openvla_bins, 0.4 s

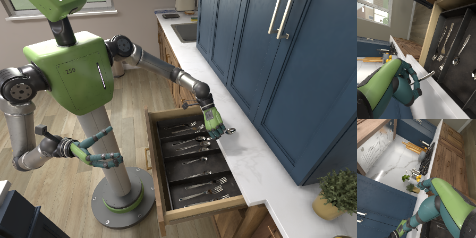R -210 74 618, 90 -40 18, 42 68 -60, 96, tips 15 -12 123, 21 106 124, 4 106 125, -13 107 122, -28 104 102. L 184 78 878, 56 67 50, 12 -66 74, 0, tips 18 -39 106, 20 -53 108, 6 -43 69, -10 -41 61, -21 -40 55. Camera 866, -1 -75 -67

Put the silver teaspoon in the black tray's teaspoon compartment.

128 128 128 128 128 128 255 128 128 128 128 128 128 128 128 128 128 128 128 128 128 128 63 163 136 131 98 140 1 128 128 128 128 129 128 128 128 128 128 128 128 128 128 129
